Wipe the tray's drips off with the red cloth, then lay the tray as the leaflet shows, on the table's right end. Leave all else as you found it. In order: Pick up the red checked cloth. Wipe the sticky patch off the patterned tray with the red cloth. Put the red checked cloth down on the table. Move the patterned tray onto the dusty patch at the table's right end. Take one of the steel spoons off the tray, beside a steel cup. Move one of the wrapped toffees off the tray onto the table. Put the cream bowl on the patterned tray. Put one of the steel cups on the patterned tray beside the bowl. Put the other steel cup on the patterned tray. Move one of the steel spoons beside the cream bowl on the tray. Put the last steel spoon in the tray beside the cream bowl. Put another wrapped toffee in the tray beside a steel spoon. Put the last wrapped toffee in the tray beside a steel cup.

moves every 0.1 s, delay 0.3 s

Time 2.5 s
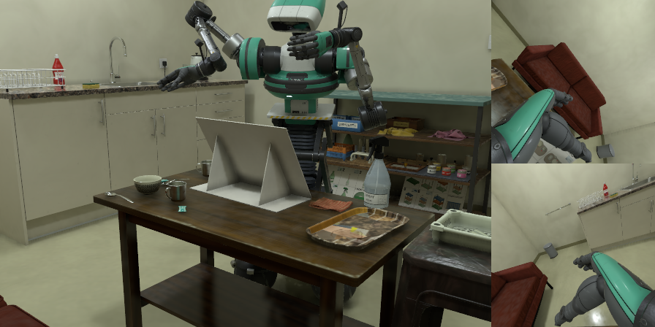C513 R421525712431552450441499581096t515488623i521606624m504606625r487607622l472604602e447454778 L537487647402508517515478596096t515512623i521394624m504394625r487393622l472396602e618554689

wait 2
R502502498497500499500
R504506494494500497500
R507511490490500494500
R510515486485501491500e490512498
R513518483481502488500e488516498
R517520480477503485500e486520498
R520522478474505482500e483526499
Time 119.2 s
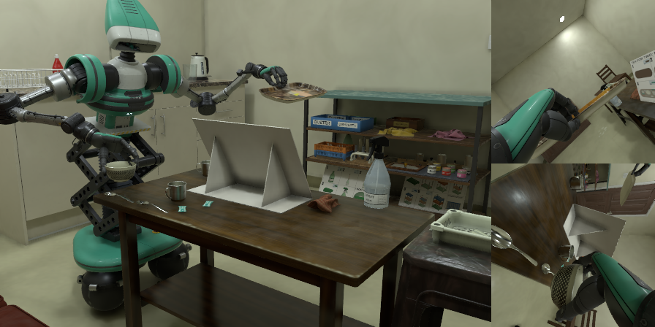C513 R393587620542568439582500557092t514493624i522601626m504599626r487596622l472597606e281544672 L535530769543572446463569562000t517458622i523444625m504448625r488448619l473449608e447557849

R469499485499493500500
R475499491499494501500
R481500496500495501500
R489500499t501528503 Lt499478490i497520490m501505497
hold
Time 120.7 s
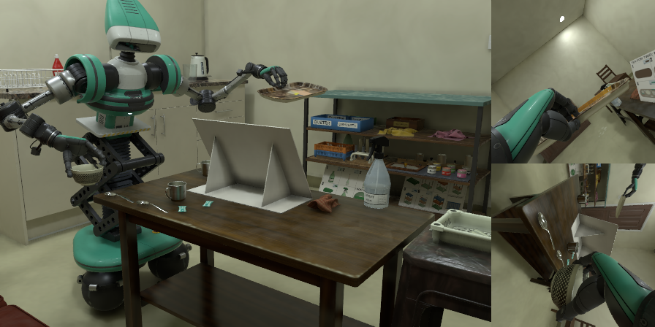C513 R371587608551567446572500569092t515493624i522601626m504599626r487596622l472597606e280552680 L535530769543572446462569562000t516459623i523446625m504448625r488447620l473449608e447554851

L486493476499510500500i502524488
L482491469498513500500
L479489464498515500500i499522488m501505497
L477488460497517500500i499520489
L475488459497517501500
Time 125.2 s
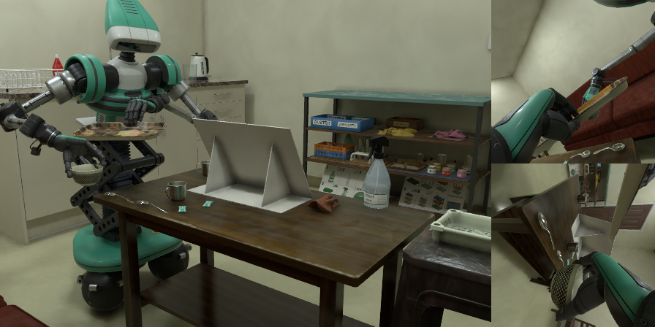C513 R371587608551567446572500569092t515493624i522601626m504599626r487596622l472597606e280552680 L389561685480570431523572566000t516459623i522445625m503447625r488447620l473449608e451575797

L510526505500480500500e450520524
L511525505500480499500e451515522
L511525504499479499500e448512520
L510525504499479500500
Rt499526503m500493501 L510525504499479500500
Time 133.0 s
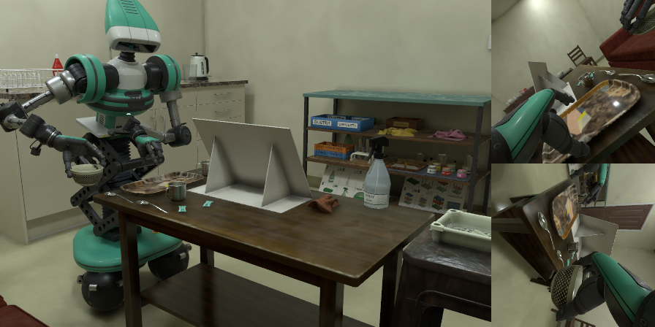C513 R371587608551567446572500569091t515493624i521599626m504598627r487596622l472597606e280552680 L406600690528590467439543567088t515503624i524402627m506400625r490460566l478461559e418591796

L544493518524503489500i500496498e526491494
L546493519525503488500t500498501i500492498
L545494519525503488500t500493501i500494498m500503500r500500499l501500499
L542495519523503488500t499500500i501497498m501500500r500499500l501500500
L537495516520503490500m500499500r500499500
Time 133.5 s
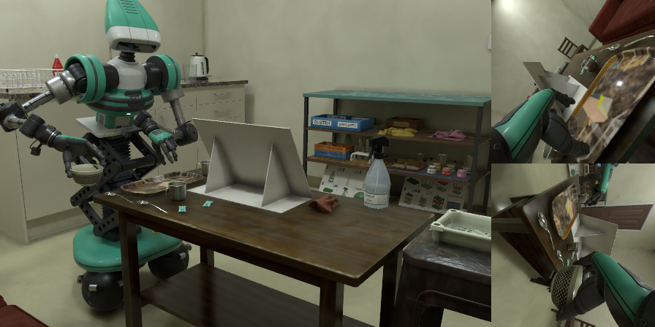C513 R371587608551567446572500569091t515493624i521599626m504598627r487596622l472597606e280552680 L424598698541591493449529581083t515502624i523405627m506404625r490460566l478461559e428588795

L530496513517503492500i500504499m500498500r500500501l500500501
L522497510512502494500t500502500i500503500
L514498507508501496500
L508499503504500498500
L503499501r500500499
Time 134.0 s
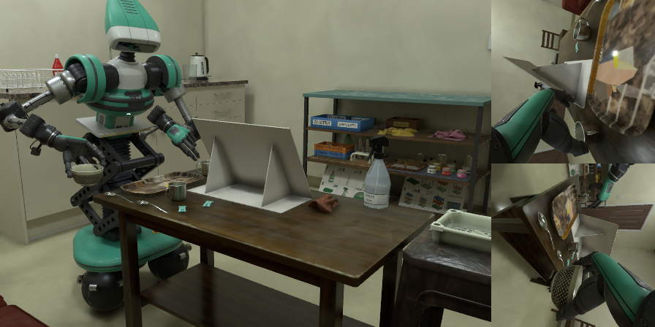C513 R371587608551567446572500569090t515493624i521599626m504598627r487596622l472597606e280552680 L444595708557579523457505590083t515501624i524402625m506404625r490459566l479461559e438583793

hold
hold
R503500504500499500500
R506501509500498500500t501526503i500489502
R511503516500496500500
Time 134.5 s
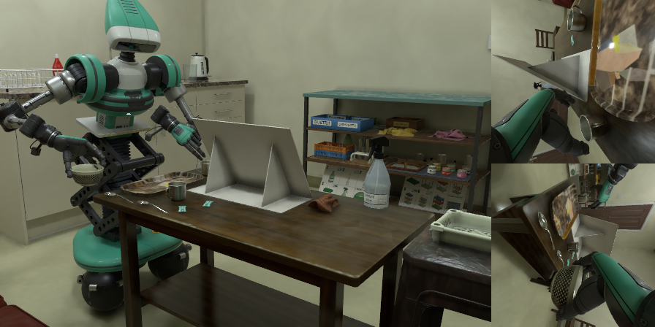C513 R371587608551567446572500569090t515493624i521599626m504598627r487596622l472597606e280552680 L448594710560574529458500591083t515502625i524404625m506404625r490460566l479461560e440582793

R515504523500495500500e499499501
R521505531500493500500e499499501
R526506537500491500500e499499500
R529508542500490500500e501500498
R531508544500490500500e502499495
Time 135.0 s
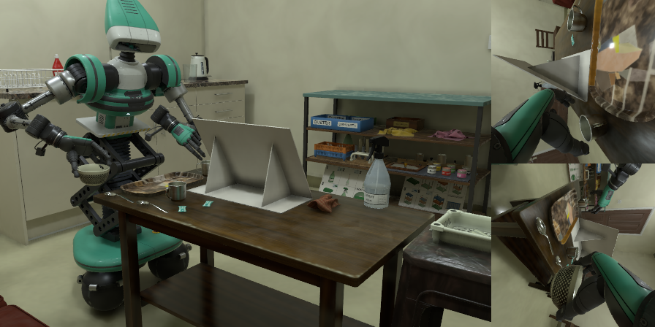C513 R375588614554567449569500572090t515494625i521599626m504598627r487596622l472597606e279552680 L448594710560574529458500591083t515502625i524404625m506404625r490460566l479461560e440582793

R531508545500490499500e504498493 Le503498499
R531508546500490499500
R531507545500489500500
R531508545500489500500
R531508545501490500500e516496480
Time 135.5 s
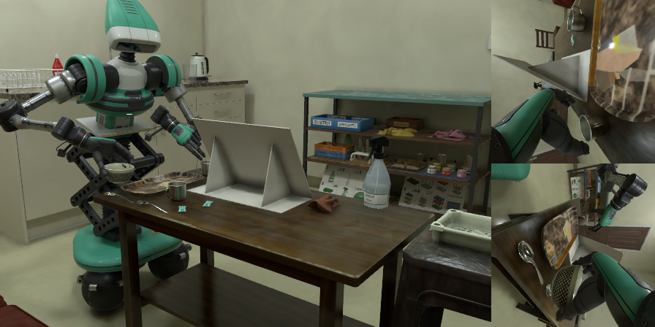C513 R391592635561567458556500583090t515494625i521599626m504599627r487596622l472597606e280551678 L448595710560574529458500591083t515502625i524404625m506404625r490460566l479461560e440582793

R531508545501490500500e519500481
R529508542500490500500e521508485
R527507539500490499500e523518492
R524506534500492499500
R520504527501494499500
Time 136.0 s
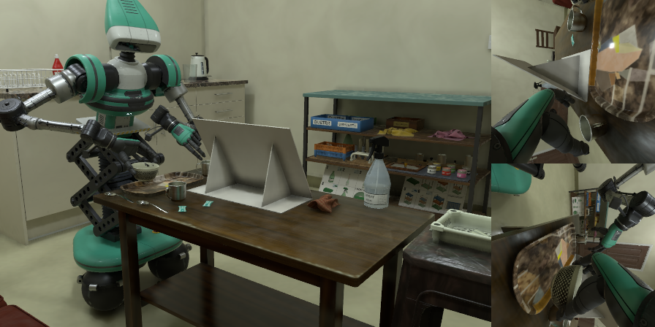C513 R407597658567568470541500591090t515494625i521599626m504599627r487596622l472597606e287550670 L448594710560574528458500591083t515502625i524404625m506404625r490460566l479461560e441581793

R514503520501495500500
R509502513500497500500
R504501506
hold
R500499500
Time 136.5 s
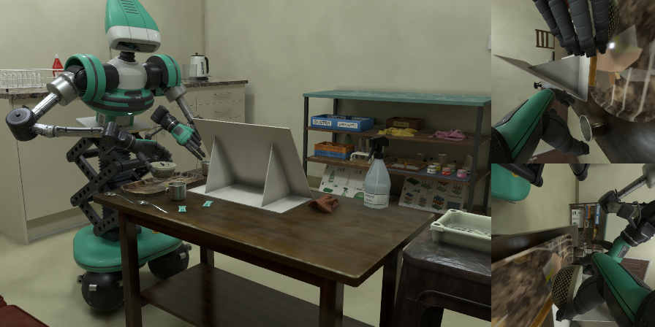C513 R419600675571567479529500596090t515494625i521599626m504599627r487596622l472597606e297559668 L448594710560574528458500591083t515502625i524404625m506404625r490460566l479461560e441582793

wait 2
R499502501
R498505502
R497509503501499500500
R496512504
R497514503
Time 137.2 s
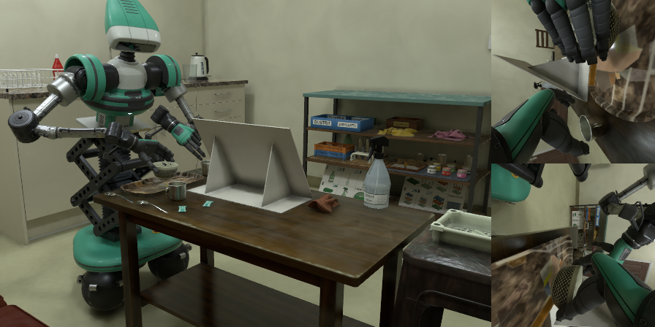C513 R420600676571567479528500596090t515494625i522599626m504599627r487596622l472597606e298560668 L448594710560574528458500591083t515502625i524404625m506404625r490460566l479461560e441582793

R498513502
R500509500
R500505500t501519503i499494501m500494500
R500502500t500506501i500498500m500498500
Rt500499500i500501500m500501500r500501500
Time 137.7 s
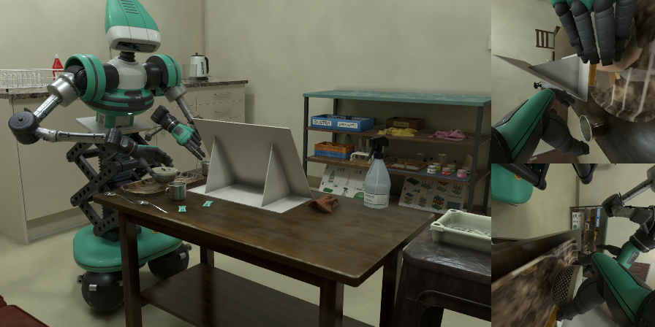C513 R419606678571567480527499596090t515494625i522599626m504599627r487596622l472597606e297562670 L448594710560574528458500591083t515502625i524404625m506404625r490460566l479461560e441582793

Rt500499500i500502500r500502500l500501499
Rt501499500i500503499m500502500r500503500l500502499
Rt501500500i500503499m500502500r500503500l500503499 L500500500
Rt501496499i500509497m500506499r500505500l500506497
Rt500495498i500510496m500507498r501513498l500506497
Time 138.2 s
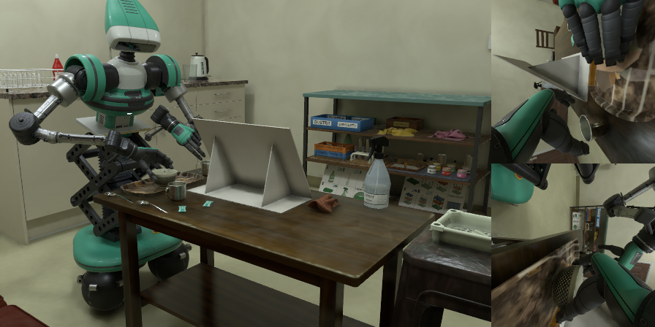C513 R419608678572567481527499596095t514491624i522600626m504600626r487597622l472597606e297562671 L448594710560574528458500591083t515502625i524404625m506404625r490460566l479461560e441582793

Rt500495498r500510498l500507496
Ri500502499r500506499l500504498
Rl500502498
hold
hold
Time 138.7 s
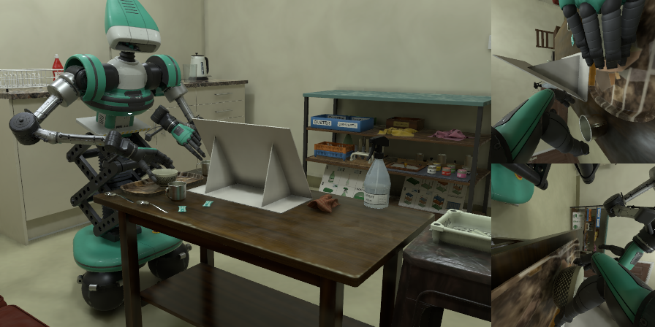C513 R419608678571567480527499596096t515486622i521606624m504608625r488609620l472605602e297562671 L448595710560574528458500591083t515502625i524404625m506404625r490460566l479461560e441582793

Rl500501500
hold
hold
hold
hold
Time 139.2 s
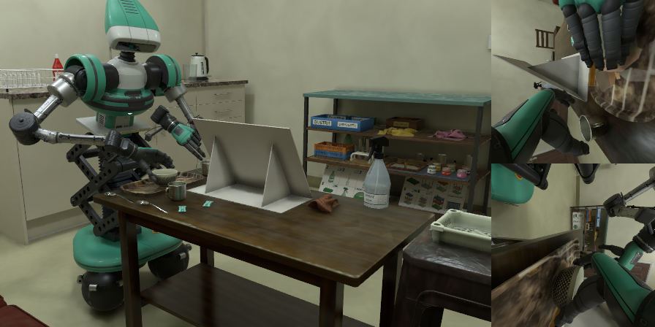C513 R419608678571567480527499596096t515485622i521605625m504608625r487610620l472607600e297562671 L448595710560574528458500591083t515502625i524404625m506404625r490460566l479461560e441582793

hold
hold
R500496500
R500491500
R500483500
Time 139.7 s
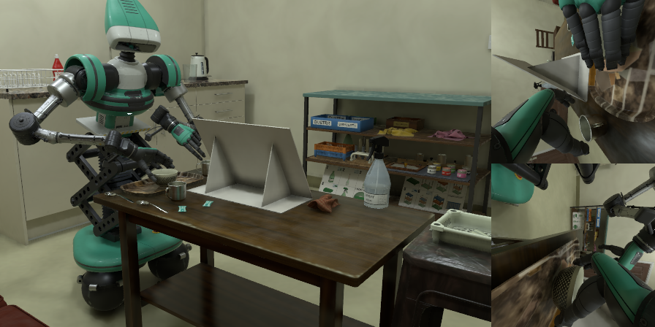C513 R419608678571567480527500596096t515485622i521605625m504608625r487610620l472607601e297562671 L448595710560574528458500591083t515502625i524404625m506404625r490460566l479461560e441582793

R500477499
R501474497
R501474496
R501479496
R501486496
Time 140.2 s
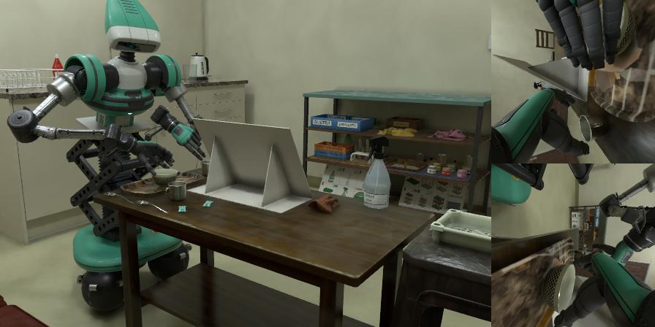C513 R418601678571567480527500596096t515485622i521605625m504608625r487610620l472607601e297560669 L448594710560574528458500591083t515502625i524404625m506404625r490460566l479461560e441582793

R501493498
hold
hold
hold
Rr500498500
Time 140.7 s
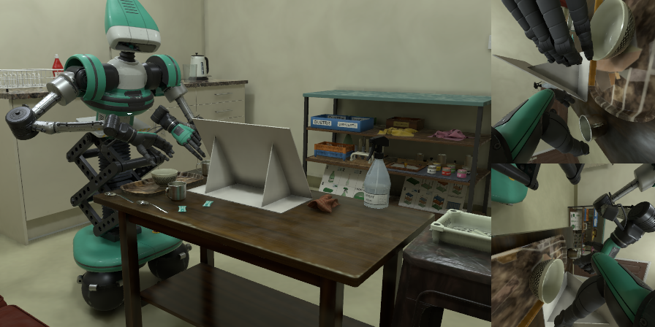C513 R419593676571567480527500596096t515485622i521605624m504608625r487610620l472607601e297557666 L448595710560574528458500591083t515502625i524404625m506404625r490460566l479461560e441582793

Rt500501501i501502499m501500500r500479501l500494503
Rt500502501i502501499m502499500r501447489l503465506
Rm502498501r502435459l507437486
Rm502498501r502456449l507442460
Rr502483462l505470455
Rl502494474
hold
R500499499t500508502i501500500m500497500r500500495l500500496
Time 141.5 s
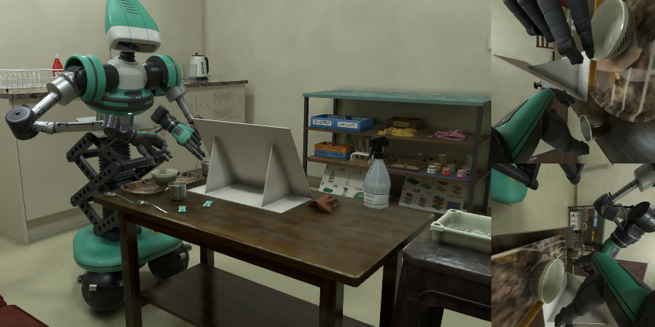C513 R419593676571567480527500596096t515487623i523602626m506607625r489542585l478544589e297557666 L448594710560574528458500591083t515502625i524404625m506404625r490460566l479461560e441582793

R501499493500499500500t500510502i501497500m500492500
R501499486500498500500t500509501i501498500m500490500
R503499475500496501500i500500499m500495500
R505498465500494502500i500503498m500497500
R507498452500492503500i500504498
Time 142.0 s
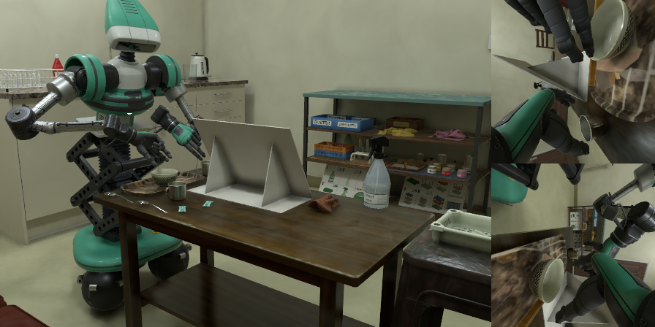C513 R419593675572567481526500596093t515493624i524599626m506603625r490540567l479539560e297557666 L448594710560574528458500591083t515502625i524404625m506404625r490460566l479461560e441582793

R509500443500490503500t500502500i500508498
R511502438500487504500t500509501i500504499m500496500r500500499l500500499
R512503440500485504500t500500501i500503498m500499500r500501500l501500500
R511503447500486504500t500498500
R509504457500488504500i500498499m500502500r500500501l500500501
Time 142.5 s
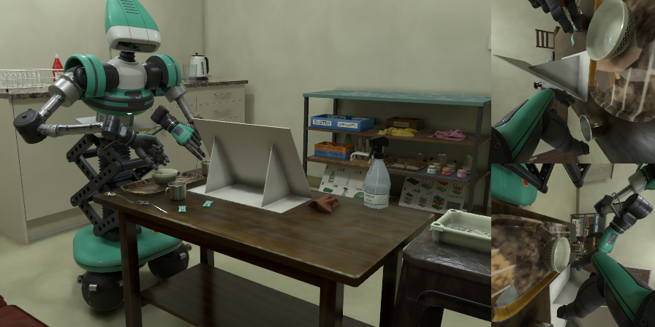C513 R422592656571569490514500599084t515498624i523596627m506596625r490540566l479539560e308560662 L448594710560574528458500591083t515502625i524404625m506404625r490460566l479461560e441582793

R506503470499491504500t500499500i500501500m500500499
R504503480499494503500t500507501i500498501m500497500r500500498l500500499
R502502490499497502500t500499500i500498500m500501500r500500499l501500500
Rm500501500
Rt500496499m500502500r500500501
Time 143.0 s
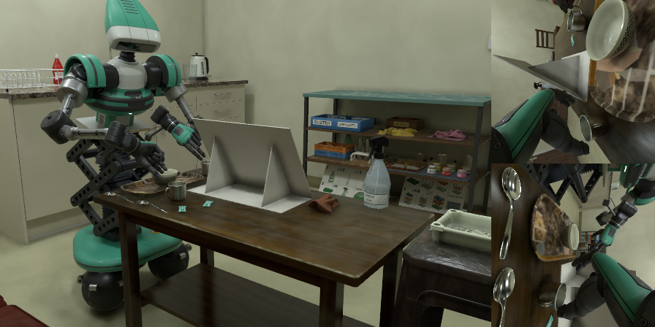C513 R427594632568573507490499600084t515498625i523598625m506595625r490540566l479539560e335558656 L448595710560574528458500591083t515502625i524404625m506404625r490460566l479461560e441582793

hold
hold
R502502500
R505506501
R510511502499501500500
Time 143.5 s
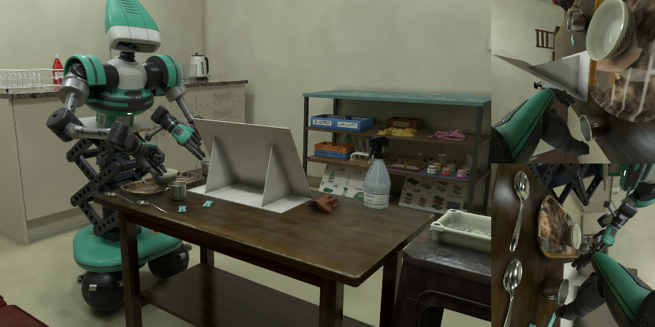C513 R428595630566574509488499599083t515498624i523596625m506596625r490540566l479539560e339557655 L448594710560574528458500591083t515502625i524404625m506404625r490460566l479461560e441582793

R513515502499502500500
R516518503499503500500
R517520503
R516518502499502500500
R513513502
